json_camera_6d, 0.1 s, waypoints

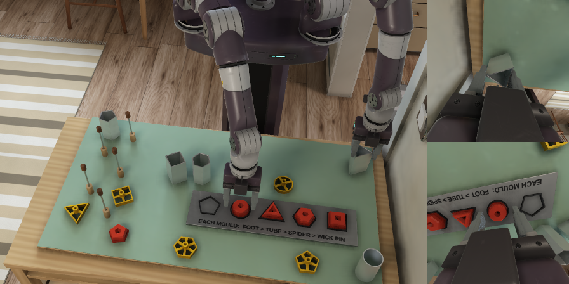R 73 163 1314, -2 74 67, -99 -11 9, 63. L 431 31 1391, 0 65 76, -98 -15 13, 49. Base. Camera 2018, 0 -65 -76
{"right": {"position": [0.073, 0.163, 1.314], "rotation": [-0.144, 0.660, -0.738, -0.989, -0.112, 0.093], "gripper": 0.063}, "left": {"position": [0.431, 0.031, 1.391], "rotation": [-0.194, 0.746, -0.637, -0.981, -0.147, 0.127], "gripper": 0.049}, "base": [0.000, 0.000, 0.000]}

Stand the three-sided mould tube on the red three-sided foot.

{"right": {"position": [0.030, 0.154, 1.289], "rotation": [-0.229, 0.631, -0.741, -0.973, -0.175, 0.152], "gripper": 0.069}, "left": {"position": [0.431, 0.031, 1.391], "rotation": [-0.193, 0.746, -0.637, -0.981, -0.151, 0.122], "gripper": 0.039}, "base": [0.000, 0.000, 0.000]}
